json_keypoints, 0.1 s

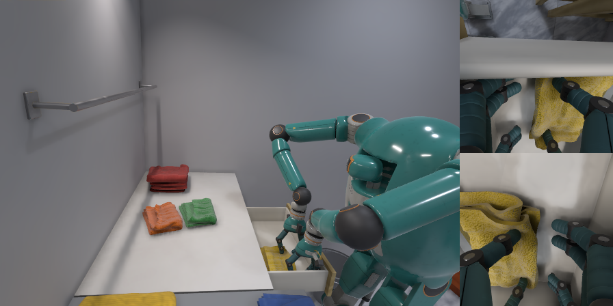R 300 -130 695, 14 14 -98, -99 0 -15, 39, tips 0 -29 145, 12 27 146, -12 28 146. L 302 -9 694, 15 -6 -99, 99 0 15, 39, tips 0 29 145, 12 -27 146, -12 -27 147. Base. Camera 676 698 1356, -13 -95 -29, -99 11 6
{"right": {"points": [282.3, -146.3, 812.2, 328.8, -129.5, 698.9, 270.4, -129.7, 690.3], "thumb": [0.0, -28.7, 145.3], "index": [11.5, 27.2, 146.3], "middle": [-11.5, 27.6, 146.3]}, "left": {"points": [284.6, -2.1, 812.9, 331.7, -9.0, 698.8, 272.9, -9.0, 690.0], "thumb": [0.0, 29.2, 145.5], "index": [11.5, -27.4, 146.3], "middle": [-11.5, -27.1, 146.5]}, "base": [0.0, 0.0, 0.000]}

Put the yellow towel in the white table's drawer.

{"right": {"points": [284.4, -145.2, 813.0, 330.4, -128.9, 699.2, 270.1, -129.1, 691.0], "thumb": [0.0, -31.6, 145.9], "index": [11.5, 26.4, 146.5], "middle": [-11.5, 26.9, 146.4]}, "left": {"points": [286.4, -2.1, 814.2, 334.1, -9.4, 700.2, 273.5, -9.4, 691.3], "thumb": [0.0, 30.9, 145.7], "index": [11.5, -26.7, 146.2], "middle": [-11.5, -26.5, 146.4]}}
